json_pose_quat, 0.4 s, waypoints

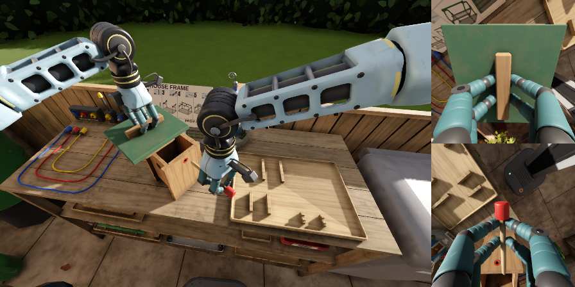R 356 16 265, 0 0 -100, -79 62 1, 5, tips 18 -11 130, 19 10 131, -19 10 131, -19 -10 131. L 506 248 321, 0 1 -100, -62 -79 0, 15, tips 19 16 130, 19 -16 130, -19 -16 130, -19 16 130. Base. Head 4 47. Camera 135 7 652, 68 5 -73, 7 -100 0
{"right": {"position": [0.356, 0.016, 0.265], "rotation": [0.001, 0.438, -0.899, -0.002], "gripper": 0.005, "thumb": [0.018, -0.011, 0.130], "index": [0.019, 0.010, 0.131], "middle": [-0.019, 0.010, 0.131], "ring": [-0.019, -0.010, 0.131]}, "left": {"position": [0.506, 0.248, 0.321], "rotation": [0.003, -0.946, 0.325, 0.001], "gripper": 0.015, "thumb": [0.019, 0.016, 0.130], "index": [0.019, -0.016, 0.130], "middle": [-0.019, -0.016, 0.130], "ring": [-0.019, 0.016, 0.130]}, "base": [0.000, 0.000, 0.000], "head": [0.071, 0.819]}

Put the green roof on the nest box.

{"right": {"position": [0.401, 0.035, 0.190], "rotation": [-0.001, 0.434, -0.901, 0.000], "gripper": 0.000, "thumb": [0.018, -0.004, 0.127], "index": [0.019, -0.002, 0.126], "middle": [-0.019, -0.002, 0.125], "ring": [-0.019, 0.005, 0.125]}, "left": {"position": [0.525, 0.193, 0.298], "rotation": [0.008, -0.946, 0.325, -0.001], "gripper": 0.002, "thumb": [0.019, -0.005, 0.119], "index": [0.019, 0.016, 0.111], "middle": [-0.019, 0.016, 0.110], "ring": [-0.019, -0.016, 0.111]}}
